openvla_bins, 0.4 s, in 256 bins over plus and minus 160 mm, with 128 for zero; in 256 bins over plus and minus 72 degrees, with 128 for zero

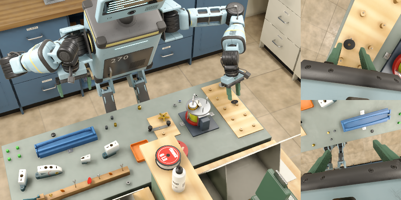R -316 -43 1650, 1 71 71, -93 27 -26, 110. L 417 -23 1948, 18 85 49, -81 41 -41, 46. Base. Camera 1424, -2 -70 -71

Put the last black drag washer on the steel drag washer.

128 128 128 128 128 128 255 130 136 137 127 133 130 106 128 128 128
